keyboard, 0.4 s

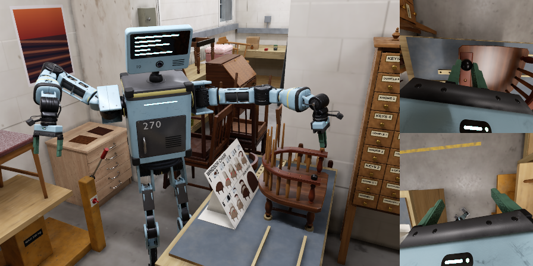R -681 601 1240, -9 94 -33, -96 1 28, 110. L 579 657 1384, 18 98 -12, -58 0 -81, 25. Base. Camera 1755, -1 39 92, 100 2 0

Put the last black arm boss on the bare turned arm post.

L> a1 f3 x25
